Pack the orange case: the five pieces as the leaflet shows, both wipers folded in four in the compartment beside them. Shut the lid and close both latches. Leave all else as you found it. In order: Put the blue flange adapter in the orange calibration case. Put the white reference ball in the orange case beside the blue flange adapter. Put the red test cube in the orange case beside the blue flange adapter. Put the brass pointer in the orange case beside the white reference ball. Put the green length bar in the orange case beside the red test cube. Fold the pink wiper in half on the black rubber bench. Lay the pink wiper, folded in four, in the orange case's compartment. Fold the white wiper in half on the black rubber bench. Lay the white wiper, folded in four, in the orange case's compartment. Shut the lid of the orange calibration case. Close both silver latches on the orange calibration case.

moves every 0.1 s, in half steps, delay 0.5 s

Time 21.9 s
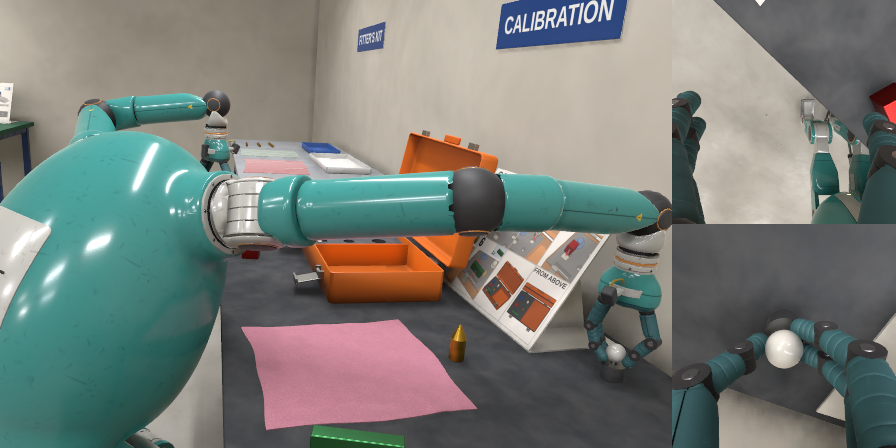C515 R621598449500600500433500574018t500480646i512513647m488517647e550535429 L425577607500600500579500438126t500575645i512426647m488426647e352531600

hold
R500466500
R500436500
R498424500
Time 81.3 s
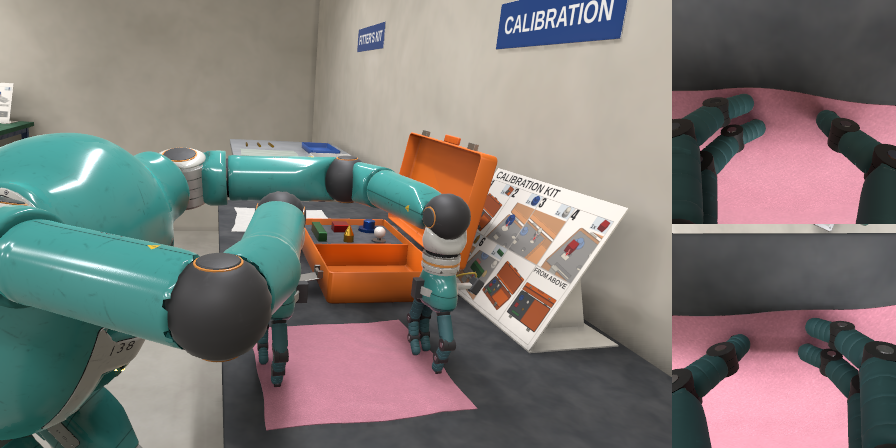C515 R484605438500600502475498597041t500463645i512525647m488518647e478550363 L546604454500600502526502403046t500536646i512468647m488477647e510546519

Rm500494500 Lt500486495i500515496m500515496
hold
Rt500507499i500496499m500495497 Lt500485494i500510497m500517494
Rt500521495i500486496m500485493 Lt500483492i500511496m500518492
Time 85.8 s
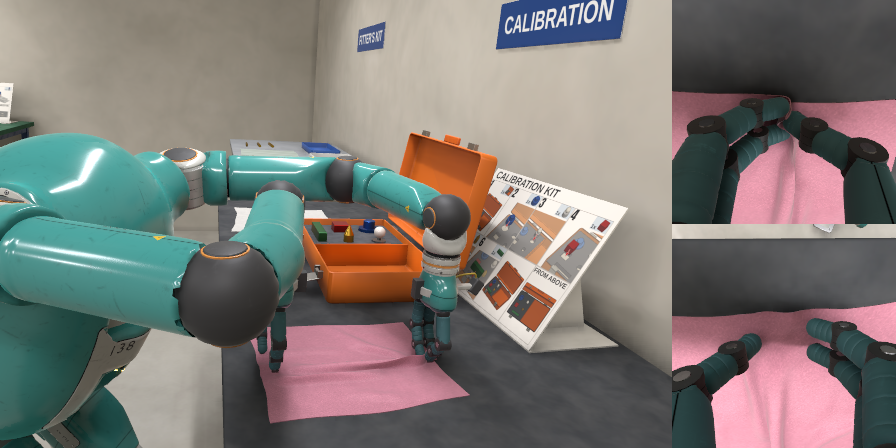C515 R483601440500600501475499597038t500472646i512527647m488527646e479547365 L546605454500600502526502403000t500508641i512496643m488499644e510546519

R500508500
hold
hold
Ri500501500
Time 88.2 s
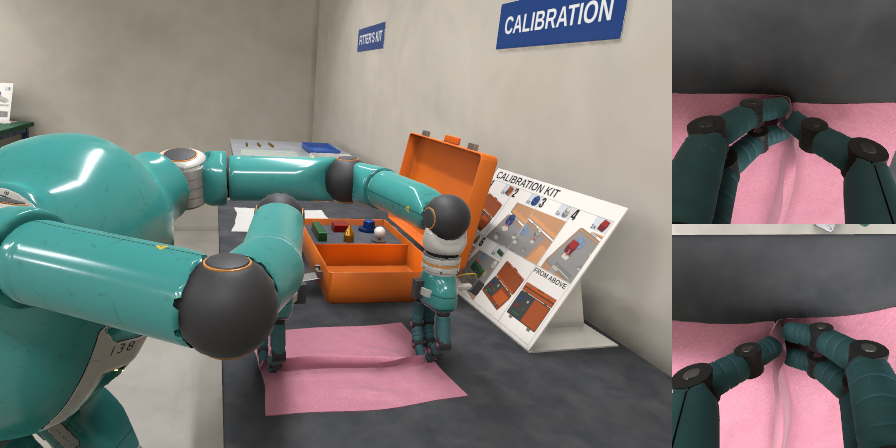C515 R483606440500600501475499597000t500491639i512506641m488505641e479550365 L546605454500600502526502403000t500508641i512496643m488499644e510546519

Rt500520490m500482491
hold
R502484496t500520489i500482491 L500488496
R503452492t500521488m500481490 L501456494498500500500
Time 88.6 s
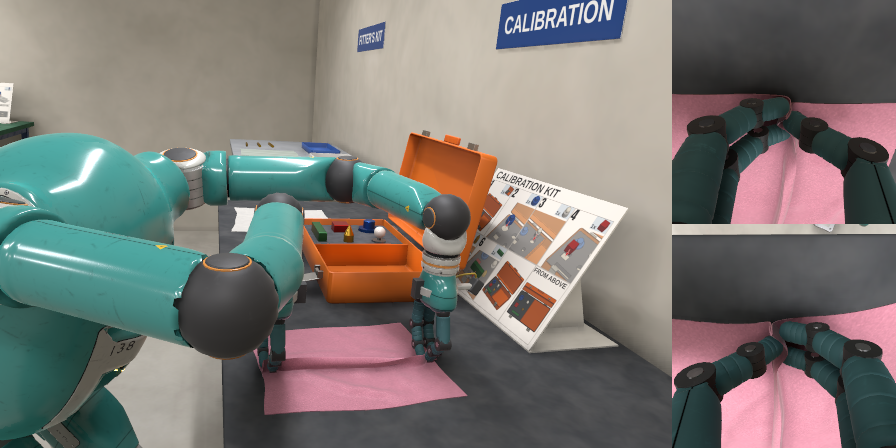C515 R483606440500600501475499597000t500491640i512504643m488504643e479550365 L546605454500600502526502403000t500508641i512496643m488499644e510546519

R503430490 L501430490t500478487
R503422490i500482490e493448491 L501422488498500500500
R506422483i500481490m500481490 L504422480i500515492
R511418471 L507420471
R512416461 L508418461
R511416455t500522488m500481489 L509418457m500522487
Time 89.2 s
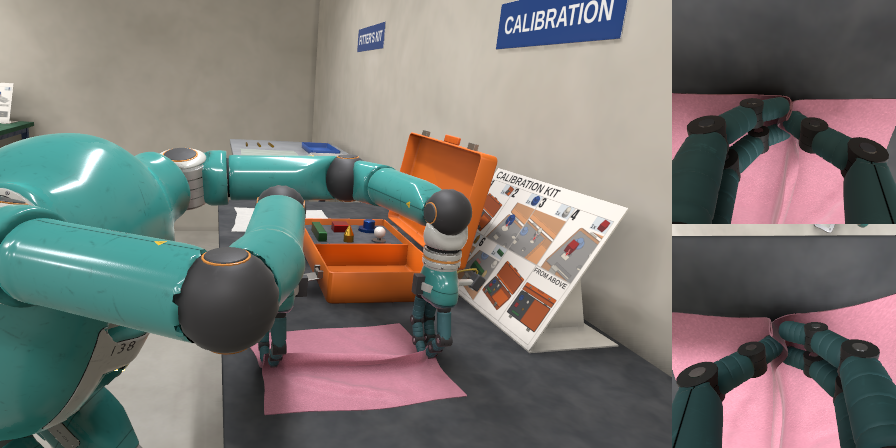C515 R484599439500600501475499597000t500491641i512504643m488504644e479545364 L546598453500600501526501403000t500508641i512496643m488499644e509542518

R511416457498500500500e469438473 L511416457498500500500
R510418461e466432478 L510418461
R503454494496500500500t500522487m500480489e488458503 L501454494498500500500
R490512539494500499500 L490512539496500498500
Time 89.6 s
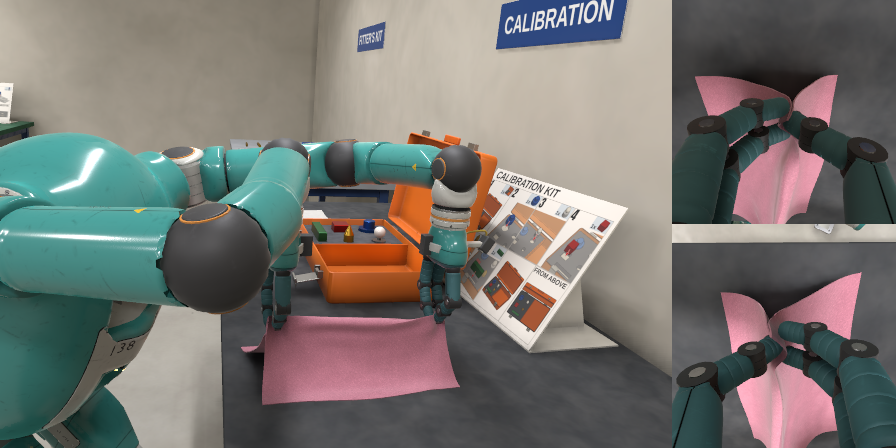C515 R485581434500600501475499597000t500491641i512504644m488503644e475535360 L547581448500600500526500403000t500508641i512496643m488499645e508534510

R483552571492500497500 L487552571492500497500
R480566576492500497500 L482564577492500497500
R478562572492500497500i500480490 L479560570492500497500
R479560568492500497500 L479558568492500497500
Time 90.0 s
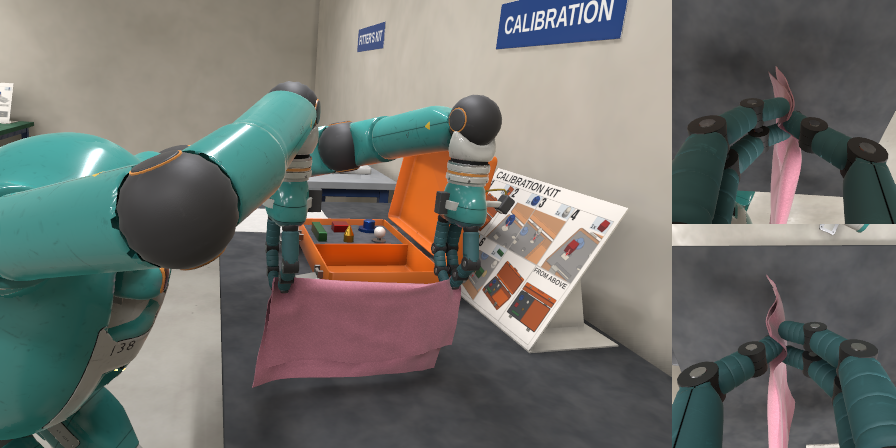C515 R487563425500600500475500597000t500491642i512504644m488503644e470523357 L549563439500600499526499403000t500508641i512496643m488499645e506526499

R481556570490500497500t500523487 L482556573490500497500e482524601
R480554574488500497500i500480489 L482552575486500497500
R481550570486500497500m500479489 L481548570486500497500
R481548564486500497500 L481548566486500497500
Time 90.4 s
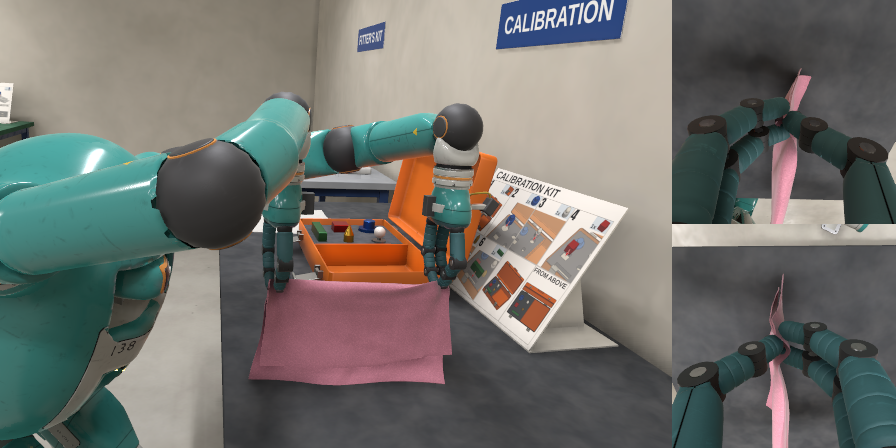C515 R484572438501600495475505597000t500491642i512504644m488503644e476525367 L546572452502600495526495403000t500508641i512496643m488499645e508531518

R484546559486500497500t500524486m500479488 L484546561486500497500
R484546555486500497500 L486544555486500497500
R487544549488500495500e492508578 L489542549488500497500
R487544545488498495500e489512571 L489544547488500497500e479504530
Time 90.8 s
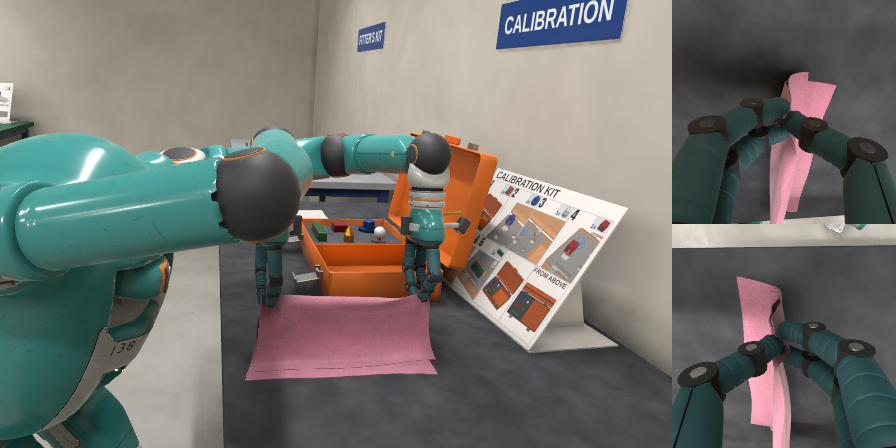C515 R480586455504599486475515596000t500490642i512503645m488503644e484529392 L541586469505599486525485404000t500508641i512496643m488499645e502539546

R491530531492500497500e494510540 L491532533e470502537
R495514512e498510520 L497512514494500499500
R500502502500500500500e500504504 L500502502498500500500
Re500502500
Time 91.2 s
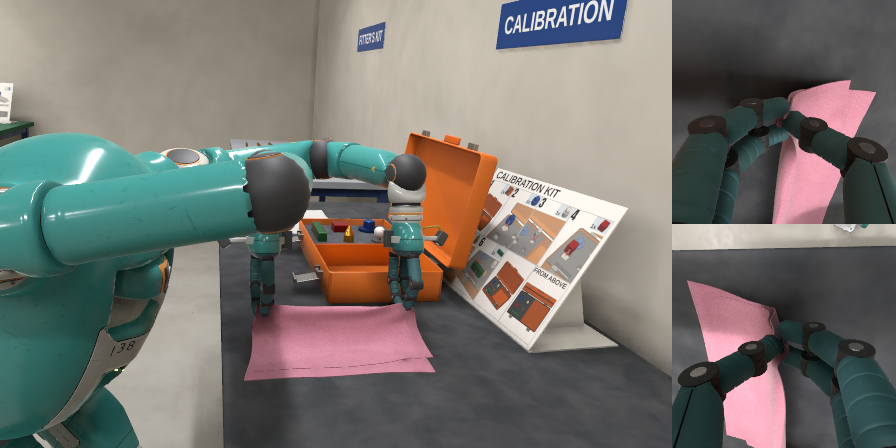C515 R477595466506597476475525594000t500490642i512503645m488503645e484532407 L538595480507597476525475406000t500508641i512496643m488499645e495542558

hold
hold
hold
Rt500520489i500484491m500484491 Lt500482490i500511494m500518490
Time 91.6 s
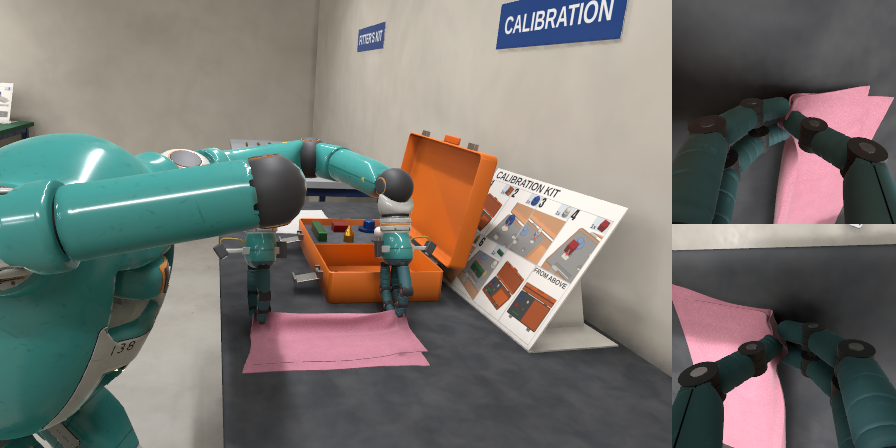C515 R475601473508595470476531592000t500490642i512503645m488503645e482534418 L536601487508595470525469408000t500508641i512496643m488499645e489542566

Rt500506497i500499497m500499497 Lt500496498i500499500m500501498
Rt500491502i500514501m500515501 Lt500511503i500486503m500484501
Rt500486503i500519502m500520502 Lt500516504i500482504m500479502
Rt500483504i500520502m500521502 Lt500519504i500481503m500477501
Rt500491502i500511501m500511501 Lt500510502i500490501m500487501
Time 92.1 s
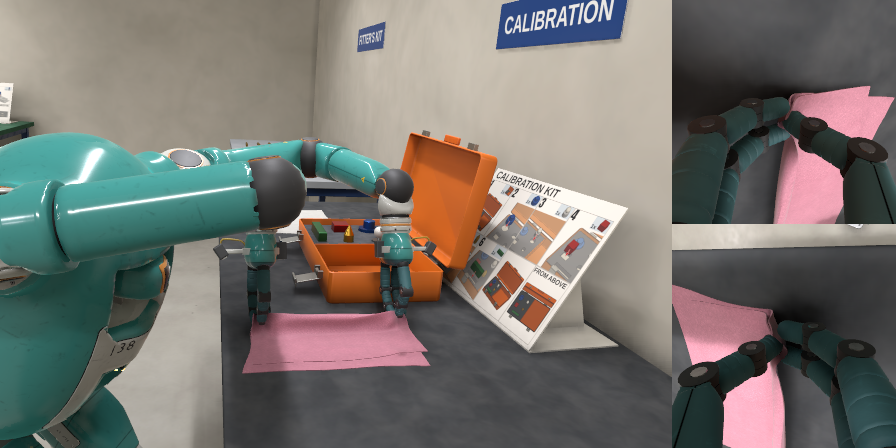C515 R475602473508595470476531592000t500490642i512503645m488503645e482534418 L536601487508595470525469408000t500508641i512496643m488499645e489543566

Ri500504501 Li500496500m500495500
Rt500498500i500502500m500501500 Lt500501500i500498500m500498500
R500482498512500503500t500491500i500509500m500508500 L500482496512500503500t500508500i500491500m500492500
R500454496531500509500t500495500i500505500m500505500 L501456494529500509500t500505500i500495500m500496500
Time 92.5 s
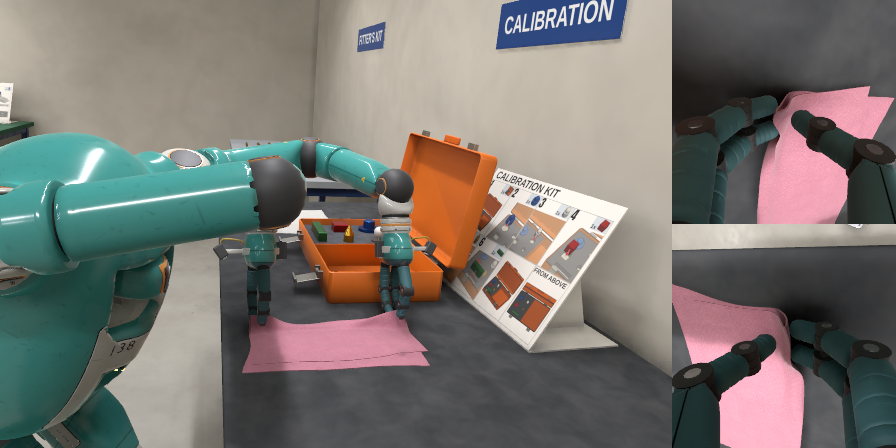C515 R475602473508595470476531592017t500482644i512516646m488516646e482534418 L536601487508595470525469408017t500518644i512483646m488485646e489543566

R507440489539490512500t500492500i500508500m500508500 L497440490537492512500t500508500i500492500m500492500
R516440484535478512500t500494500i500506500m500507500 L491440487535478512500t500506500i500494500m500494500
R522452486523466508500 L485452490525466511500m500494500
R526466487512458505500 L481466494511458507500t500503500
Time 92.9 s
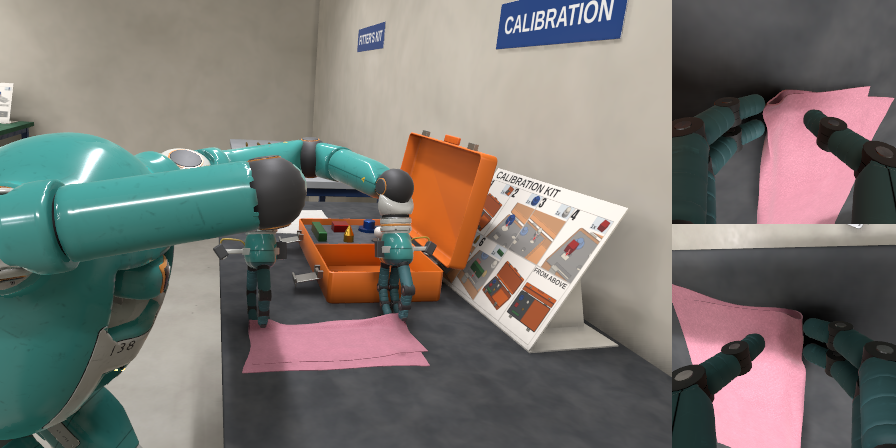C515 R475601473508595471476530592032t500475645i512524646m488524646e482534418 L536601487507596471525470408032t500525645i512476646m488476646e489543566

R528476485504454502500 L479476494504454502500
R530482483500454500500e500496482 L479480494502454500500
R530484483500454500500e500496484 L477482494500454500500
R530484483500452500500e502500484 L477482494500452500500
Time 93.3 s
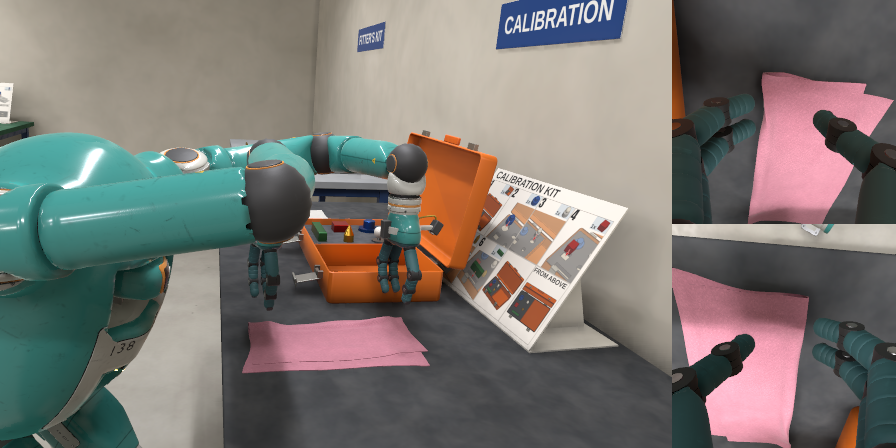C515 R478588471501600498460502592051t500465645i512533646m488533646e485533398 L534588485501600498540498408050t500534645i512467646m488467646e498537553

R532486483500452500500e502504484 L475486491500452500500
R536486480500452498500e500502484 L473488491500452502500
R541490476500452498500e500504484 L469490491500452502500
R545496475500452500500e500506484 L465494488500454500500
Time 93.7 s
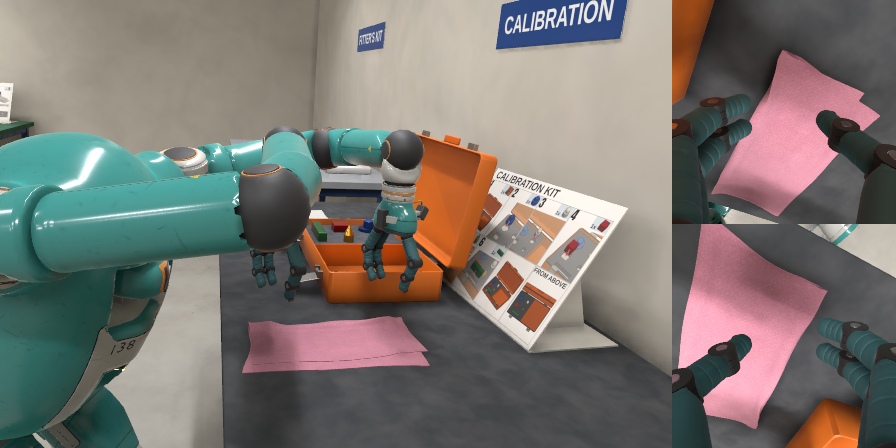C515 R484583467500600500431500572053t500465645i512534646m488535646e484533393 L529583484500600500569500428053t500535645i512466646m488465646e497534552

R549498473500452500500 L461498488500452500500e496486500
R553500469500452498500 L461498488500452500500e496486500
R553500469500452498500 L459500488500452500500e496488502
R551500471500452500500 L459500488500452502500
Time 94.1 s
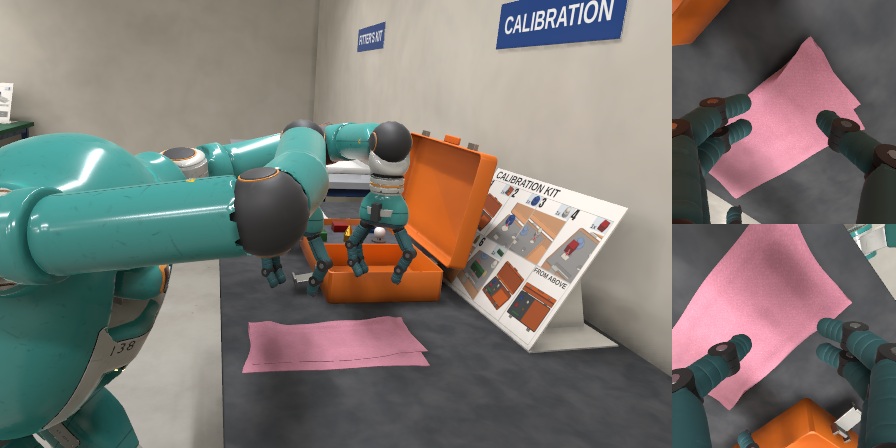C515 R490581463500600500412500547053t500465645i512534646m488535646e484534391 L524581483500600500588500453053t500535645i512466646m488465646e497533552

R551500471500452500500 L459500488500452502500
R551502469500454498500 L461500488500454502500
R538500478500466498500 L471500491500466500500
R517500492500484500500 L486500497500484500500
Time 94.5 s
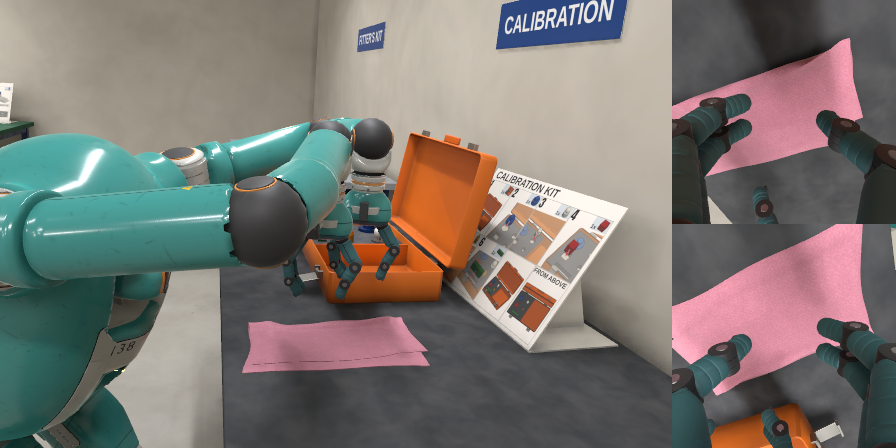C515 R503580456500600500400500508053t500465645i512534646m488535646e484536386 L515580480501600500600499492053t500535645i512466646m488465646e496529553

hold
R500500500 L500500500
hold
R496518498502502500500 L496520500
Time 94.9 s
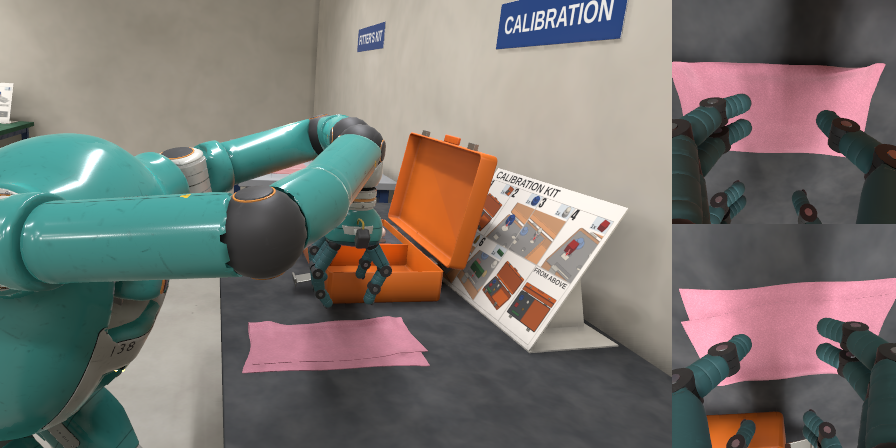C515 R512580450500600500402500478053t500464645i512534646m488535646e484538384 L507580478500600500598500522053t500535645i512466646m488465646e496528552

R490548497504508500500 L492550503
R486570495506510503500e499538474 L489568505500498502500
R487572493506510503500 L488572503
R487566493504510502500 L488568503
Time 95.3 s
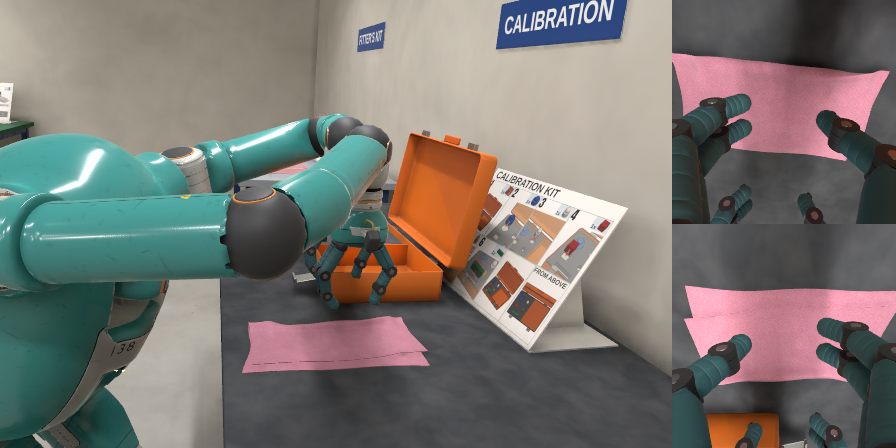C515 R513580450500600500403500474053t500464645i512534646m488535646e484538384 L506580478500600500597500526053t500535645i512466646m488465646e496528552

R490558495504508500500 L492558503500498500500e504522504
R494548497 L496548502e502512504
R498540498 L498540500
R500528500 L500526500
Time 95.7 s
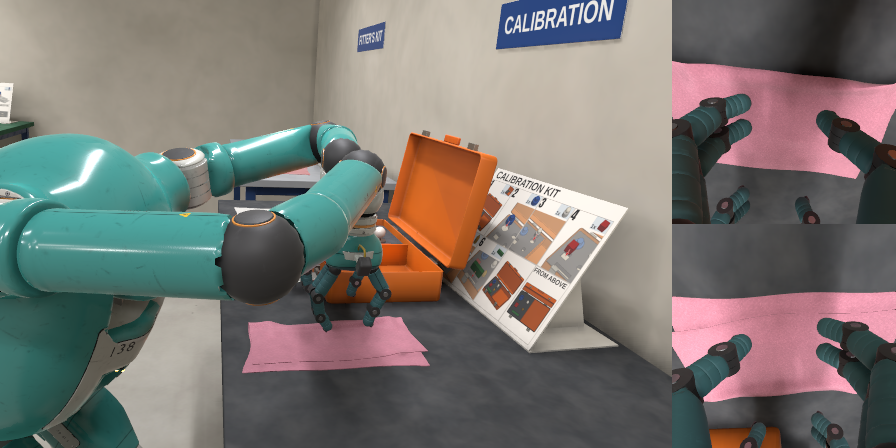C515 R511593449498600503402499481053t500464645i512534646m488535646e484545379 L504593479499600500596501527053t500535645i512466646m488465646e497533553

R502508500 L502506500
hold
hold
hold
